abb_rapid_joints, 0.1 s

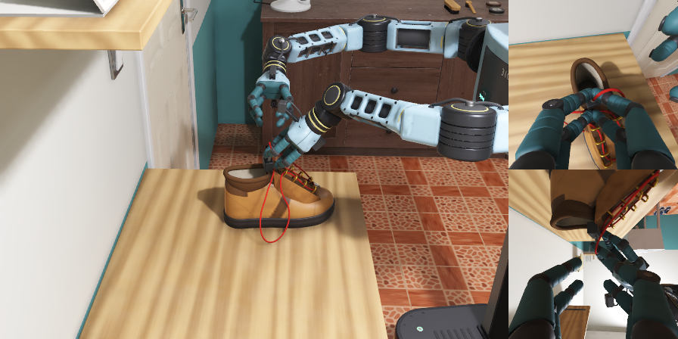R joints 85 37 -85 63 -34 56 17, 637 -78 247, 19 89 -41, -98 21 0, 30, tips 18 -23 131, 19 23 131, -19 23 131, -19 -23 131. L joints 98 22 -103 87 -117 51 -31, 635 1 180, 63 -25 -74, -34 -94 3, 0, tips 20 4 127, 19 -5 130, -19 -5 132, -19 4 132. Torso joints 673. Base. Camera 798 1208 875, -8 -85 -51, -100 10 0
T_ROB_R: MoveAbsJ [84.9,37.4,-85.1,63.3,-33.8,55.6,17.2], vmax, fine, tool0;
T_ROB_R: g_MoveTo 30.0;
T_ROB_R: Set_thumb [18.4,-23.1,131.2];
T_ROB_R: Set_index [18.6,23.2,131.1];
T_ROB_R: Set_middle [-18.6,22.9,131.0];
T_ROB_R: Set_ring [-18.6,-22.8,131.0];
T_ROB_L: MoveAbsJ [98.1,22.1,-103.3,87.0,-117.1,51.4,-30.9], vmax, fine, tool0;
T_ROB_L: g_MoveTo 0.0;
T_ROB_L: Set_thumb [19.9,4.1,127.3];
T_ROB_L: Set_index [18.6,-5.0,129.8];
T_ROB_L: Set_middle [-18.6,-5.0,132.0];
T_ROB_L: Set_ring [-18.6,4.1,132.1];
Set_torso [672.8];
Set_base [0.0,0.0,0.0];

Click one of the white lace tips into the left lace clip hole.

T_ROB_R: MoveAbsJ [84.9,37.5,-85.1,63.6,-33.9,55.5,17.3], vmax, fine, tool0;
T_ROB_R: g_MoveTo 30.1;
T_ROB_R: Set_index [18.6,23.3,131.0];
T_ROB_R: Set_middle [-18.6,23.0,131.0];
T_ROB_R: Set_ring [-18.6,-22.9,131.0];
T_ROB_L: MoveAbsJ [98.2,22.4,-103.3,87.5,-117.5,51.4,-30.5], vmax, fine, tool0;
T_ROB_L: Set_thumb [18.9,13.1,131.3];
T_ROB_L: Set_index [18.6,-12.0,130.8];
T_ROB_L: Set_middle [-18.6,-12.0,131.1];
T_ROB_L: Set_ring [-18.6,12.1,131.1];
